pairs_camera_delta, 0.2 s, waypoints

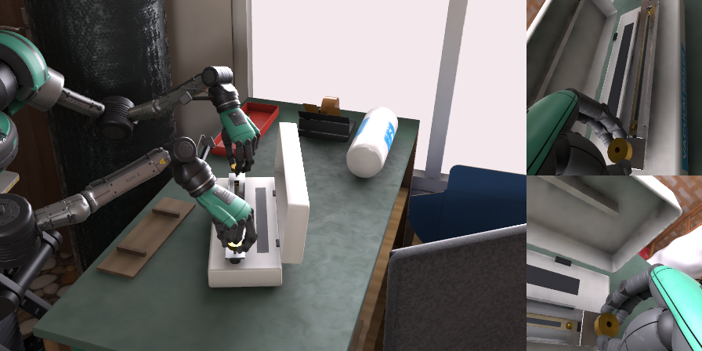R -57 136 1255, 0 86 51, 94 17 -28, 18, tips 15 28 124, 24 62 127, 6 61 125, -10 43 56, -22 42 51. L -64 -23 1525, 0 87 50, -57 -41 71, 19, tips 15 -28 124, 24 -62 125, 6 -62 125, -10 -43 56, -22 -41 51. Base. Camera 847, -1 -86 -50

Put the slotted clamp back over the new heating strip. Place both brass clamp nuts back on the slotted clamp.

R: position x=-1 y=+1 z=+1 grip=-15 thumb thumb_x=+4 thumb_y=+19 thumb_z=-6 index index_x=-3 index_y=-13 index_z=-4 middle middle_x=+0 middle_y=-7 middle_z=-3 ring ring_x=+0 ring_y=+0 ring_z=+0 little little_x=+0 little_y=+0 little_z=+0 | L: position x=-1 y=+1 z=+0 grip=-15 thumb thumb_x=+2 thumb_y=-16 thumb_z=-4 index index_x=-2 index_y=+9 index_z=-3 middle middle_x=+0 middle_y=+8 middle_z=-3 ring ring_x=+0 ring_y=+0 ring_z=+0 little little_x=+0 little_y=+0 little_z=+0 | base forward=+0 left=+0 turn_left=+0.0
